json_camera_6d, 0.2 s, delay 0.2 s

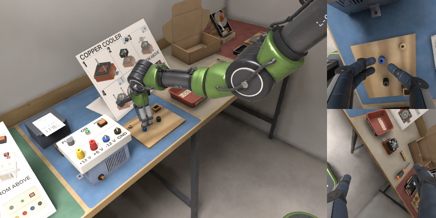R 396 -200 980, -39 41 83, -25 -91 33, 126, tips 0 -75 146, 12 74 147, -12 74 147. L -76 43 980, 9 80 59, -47 -49 73, 24, tips 0 21 146, 12 -20 146, -12 -21 146. Base. Camera 703, -7 -78 -63
{"right": {"position": [0.396, -0.200, 0.980], "rotation": [-0.888, 0.073, -0.454, -0.246, -0.910, 0.334], "gripper": 0.126, "thumb": [0.000, -0.075, 0.146], "index": [0.012, 0.074, 0.147], "middle": [-0.012, 0.074, 0.147]}, "left": {"position": [-0.076, 0.043, 0.980], "rotation": [-0.876, 0.349, -0.333, -0.473, -0.487, 0.734], "gripper": 0.024, "thumb": [0.000, 0.021, 0.146], "index": [0.012, -0.020, 0.146], "middle": [-0.012, -0.021, 0.146]}, "base": [0.000, 0.000, 0.000]}

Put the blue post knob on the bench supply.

{"right": {"position": [0.396, -0.200, 0.980], "rotation": [-0.888, 0.073, -0.454, -0.246, -0.910, 0.334], "gripper": 0.126, "thumb": [0.000, -0.075, 0.146], "index": [0.012, 0.074, 0.147], "middle": [-0.012, 0.074, 0.147]}, "left": {"position": [-0.076, 0.060, 0.994], "rotation": [-0.873, 0.347, -0.344, -0.480, -0.484, 0.732], "gripper": 0.024, "thumb": [0.000, 0.021, 0.146], "index": [0.012, -0.021, 0.146], "middle": [-0.012, -0.020, 0.146]}, "base": [0.000, 0.000, 0.000]}
